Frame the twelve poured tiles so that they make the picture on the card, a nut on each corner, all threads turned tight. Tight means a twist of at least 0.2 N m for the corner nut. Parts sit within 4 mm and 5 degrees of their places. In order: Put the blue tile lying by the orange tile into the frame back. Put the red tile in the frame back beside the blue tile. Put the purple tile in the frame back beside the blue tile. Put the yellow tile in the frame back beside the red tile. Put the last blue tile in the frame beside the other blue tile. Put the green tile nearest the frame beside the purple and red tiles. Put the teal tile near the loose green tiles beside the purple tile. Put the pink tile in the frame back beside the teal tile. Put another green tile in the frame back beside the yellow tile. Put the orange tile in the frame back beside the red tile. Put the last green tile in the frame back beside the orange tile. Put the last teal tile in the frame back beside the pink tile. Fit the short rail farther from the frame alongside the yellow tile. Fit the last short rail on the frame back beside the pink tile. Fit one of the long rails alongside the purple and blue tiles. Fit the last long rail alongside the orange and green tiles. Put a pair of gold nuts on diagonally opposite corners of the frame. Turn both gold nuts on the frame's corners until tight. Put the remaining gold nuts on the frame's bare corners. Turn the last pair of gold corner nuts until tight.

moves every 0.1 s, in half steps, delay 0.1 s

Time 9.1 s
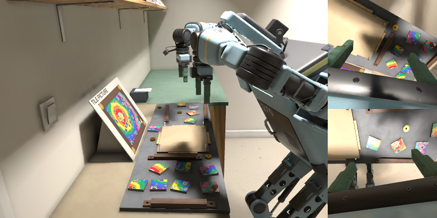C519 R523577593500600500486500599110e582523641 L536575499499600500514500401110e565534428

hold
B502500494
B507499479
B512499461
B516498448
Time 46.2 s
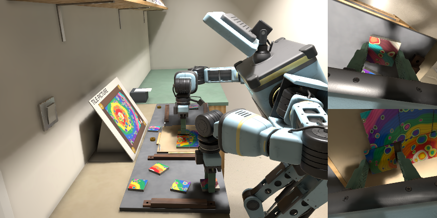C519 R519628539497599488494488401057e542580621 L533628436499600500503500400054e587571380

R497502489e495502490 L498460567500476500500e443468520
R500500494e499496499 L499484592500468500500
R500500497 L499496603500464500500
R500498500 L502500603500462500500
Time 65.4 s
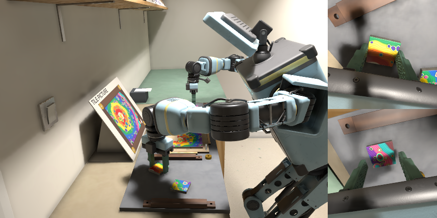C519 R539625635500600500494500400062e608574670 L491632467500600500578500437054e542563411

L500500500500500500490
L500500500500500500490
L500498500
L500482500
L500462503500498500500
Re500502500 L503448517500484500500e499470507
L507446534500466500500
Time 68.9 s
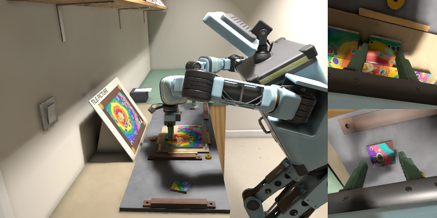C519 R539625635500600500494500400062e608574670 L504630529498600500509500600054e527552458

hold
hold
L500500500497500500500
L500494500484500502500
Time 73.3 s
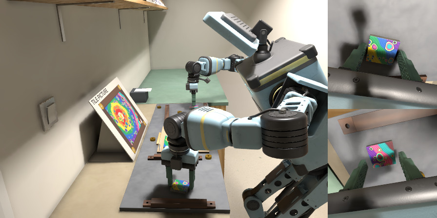C519 R539625635500600500494500400062e608574670 L510632439500600501593501464063e568564389

L500500500500500500460
L500500500500500500460
L500500500500500500490
L500500500500500500490
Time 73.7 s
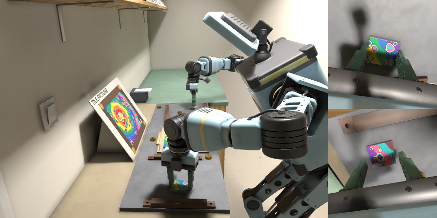C519 R539625635500600500494500400062e608574670 L510632439499600501593501464054e567564389

L500500500500500500490
L500498500
L500482500
L500464503500498500500
L499448518500490500500
L497444538500480500500e481468518
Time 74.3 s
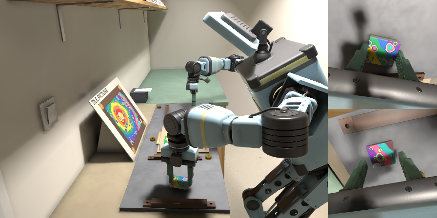C519 R539625635500600500494500400062e608574670 L510625441499600501594501467054e567562389

R499500501e499496501 L497462568499466499500
L496484592500454500500
L493496604500448500500
L493502604500448500500
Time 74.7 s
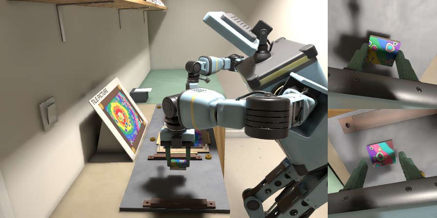C519 R539625635500600500494500400062e608573670 L509620456500600500600500493054e560555395

L493500604501448501500
L496500603501446501500
L496500603501446501500
L496500603501448501500e450478582
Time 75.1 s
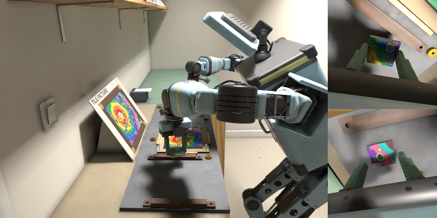C519 R539625635500600500494500400062e608573670 L508620478500600500595501533054e546551410

L495500602501448499500
L495498602500446500500
L495500602501446501500
L496500603501448501500
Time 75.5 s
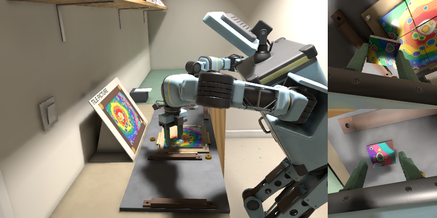C519 R539625635500600500494500400062e608573670 L507620501500600500574500567054e535548429

L496500603500448500500e476490598
L496498603500446500500e483490600
L495498602501446501500e489496597
L495500599501448501500e493502595
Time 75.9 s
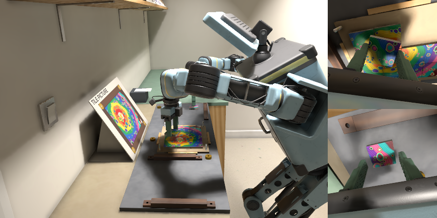C519 R539625635500600500494500400062e608574670 L505620523500600500542500591054e529546450

L496504589501454501500e497506588
L497510577500462500500e501512575
L497522547500476500500e502512551
L498526520501490501500e498514523
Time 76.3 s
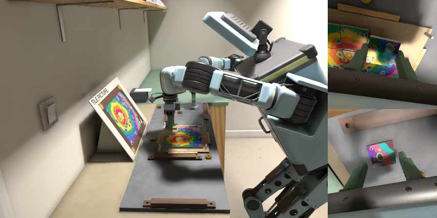C519 R539625635500600500494500400062e608574670 L504623542500600500510500599054e528548472

L499516504501496501500
hold
hold
hold
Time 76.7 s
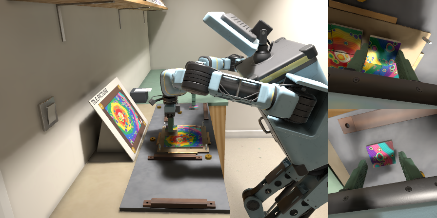C519 R539625635500600500494500400062e608573670 L504625543499600500508500600054e528550472

R500518500 L500512500
R500534500 L500524500500502500500
R501534501 L501524499
R500526500 L504516498
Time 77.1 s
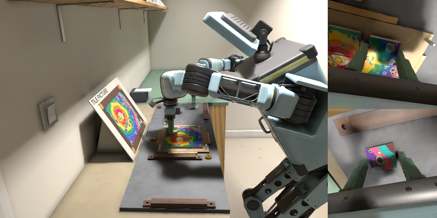C519 R539629635500600500494500400062e608574670 L504628543499600500509500600054e528551472

R500514500 L503510500
L500506500
R500500500
R500500500501500501460 L500502500499500501510
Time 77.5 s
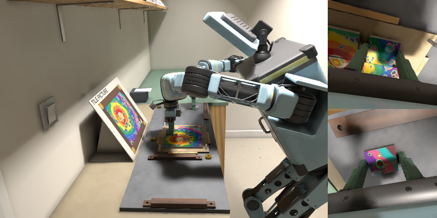C519 R539632635500600500494500400062e608575670 L505630543499600500509500600054e527552472

R500500500501500501460 L501500499499500501504
R500500500500500500460 L501500499500500500500
R500500500500500500490 L500500500
R500500500500500500490
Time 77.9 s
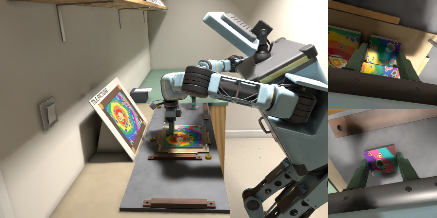C519 R539632635500600500494500400054e608575670 L505630543499600500509500600058e527552472

R501500501500500500490
R500498500 L500498500497500500500
R500482500 L500492500484500502500
R497462497500502500500 L500488500473500502500
R492448485500518500500 L501490493479500502500
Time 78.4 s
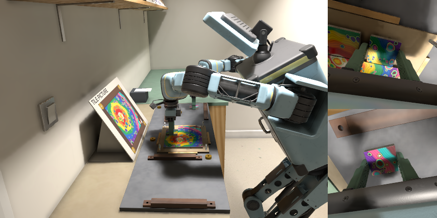C519 R539630635500600500494500400053e608574670 L505630543499600495509505599058e528552475

R486448468499536499500 L499496483
R476464447499556499500 L496500477
R471488434500572500500e436498486 L497500480
R469500430500578500500e433496484 L500500489
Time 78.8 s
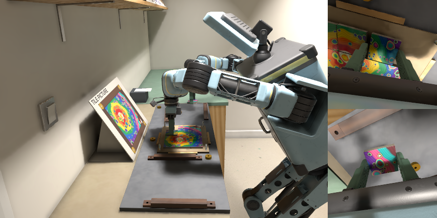C519 R535620626500600500462500408053e598574668 L504628539498599486509514599058e529550477

R469500430500578500500 L500500494
R469500430499580499500
R469500430499580499500 L499498499
R469500430500580500500 L500490503
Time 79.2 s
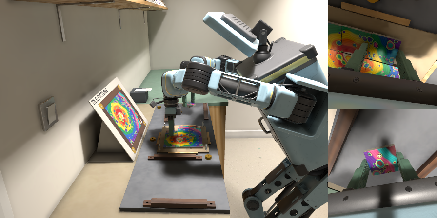C519 R529620611500600501417501445053e583574663 L504628538498599486509514599058e529550476

R469500430500580500500e435498467 L501478501500500500474
R469500430499580501500e437496462 L501468484
R469500430499580501500e439496462 L500464459503500500500
R469502430500578500500 L501476429
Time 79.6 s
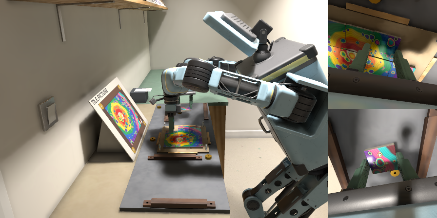C519 R522620596500600501400500502053e569574655 L504623536497599486509514599034e529546471

R469500430500578500500 L500488407503500500500e503476407
R469498430500580500500 L501496397504500498500e508478398
R471500432499580499500 L501500394504500498500e512486399
R471502432500580500500 L501502394
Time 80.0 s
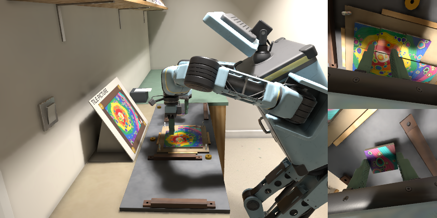C519 R517620583500600501414499551053e560573647 L505621519498599489509511599032e530542455

R469500430500580500500 L502498395503500500500
R469500430500580500500 L502498395
R471500432499578501500 L501498394503500500500
R473502439499572501500 L501500394504500498500
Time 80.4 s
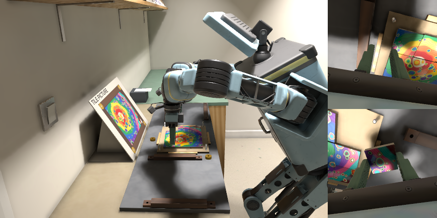C519 R510620568500600502459499591053e549574634 L505620496498600491509509599032e536541433

R476504447500562500500 L502498395e545528402
R485514464500542500500 L504498394501498499500
R492524482499522501500 L502500392501498499500
R498518493499508501500e498502496 L502498395503500500500e560540419
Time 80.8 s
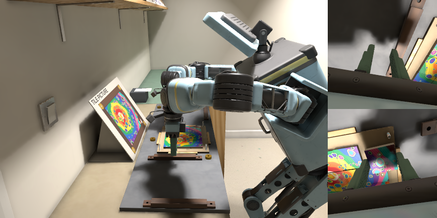C519 R506622556500600502502498600053e543575624 L506620472498600494509506599032e546547412

L502498395503500500500
L502500392503500497500
L501500394501500499500
L501498397503500500500
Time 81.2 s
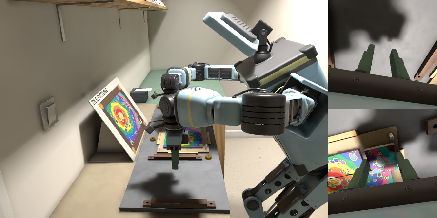C519 R505624555499600501506499600053e543575623 L506620449499600497509503600032e560555395

L502498398503500500500
L504500405501500499500
L503500418501500499500
L501498438
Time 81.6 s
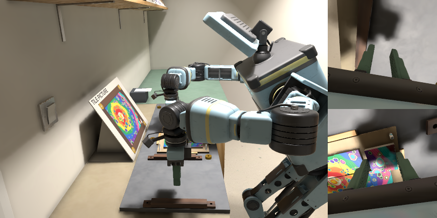C519 R505624555499600501506499600053e543575623 L507620427499600499509501600032e573561386

L499498458500498500500
L499500480
L500502494500500500500
hold
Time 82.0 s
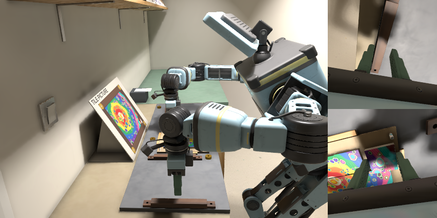C519 R505624555499600501506499600053e543575623 L507619417499600500508500600032e577564384

L500500500
R500498503
R505488510
R511478521
R520480543
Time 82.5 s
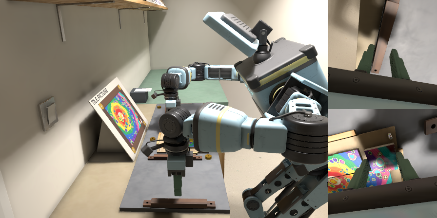C519 R506622557499600501506499600053e544574625 L507619417499600500508500600032e577564384

R530488567501500499500
R538494582
R541498591
R543500592e566496576
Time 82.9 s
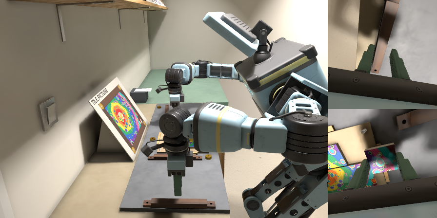C519 R513620572499600501506499600053e554574640 L507619417499600500508500600032e577564384

R543500592e572494573
R543498592e577496570
R543500592501498499500
R539498584
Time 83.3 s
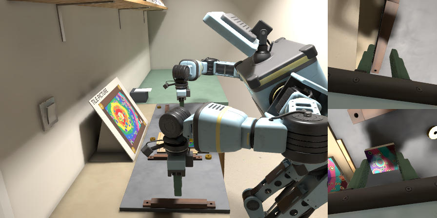C519 R521620590500600501506499600053e566573652 L507620417499600500508500600032e577564384

R532500571
R524500553
R517498535
R508500518
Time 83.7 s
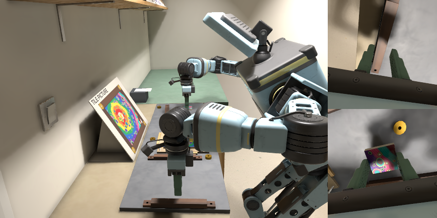C519 R528620605500600501505499600053e580574661 L507619417499600500508500600032e577564384

hold
hold
hold
L499500521500508500526
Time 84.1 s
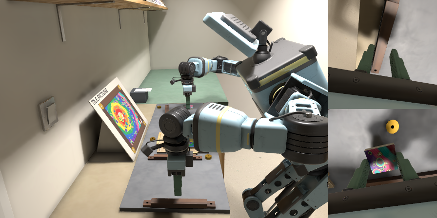C519 R529620608500600501505499600053e582574663 L507619417499600500508500600032e577564384

L499500542501516499500
L498500567500524497500
L496500586500532497500
L496500601500538497500
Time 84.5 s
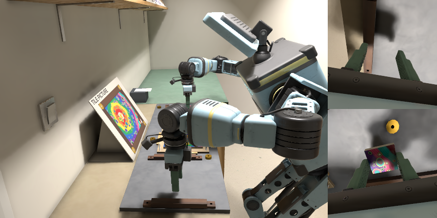C519 R529620607500600501505499600053e582574662 L507620431501600500526500597058e570562388

L496502606500540497500e440472540
L496502609501540496500
L496500609501540496500
R500500500 L496502609503540497500
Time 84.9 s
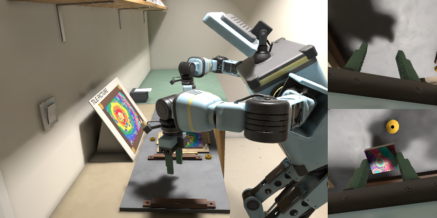C519 R529620608500600501505499600053e582574662 L506620451503600499550499586058e559557395

L496500609504540496500
L496500609504540496500e439486571
L498502610503540497500e442488577
L496502609503540497500e445494582
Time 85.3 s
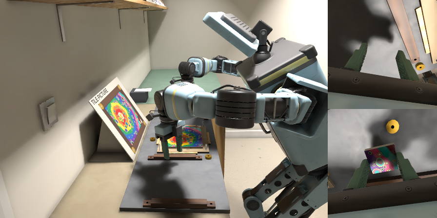C519 R528620607500600501505499600053e582574662 L505620475506600499574496567058e545554409

L498502608504540496500e449498587
L496500609504540496500e455500589
L498500610504540496500e460502592
L498502608504540496500
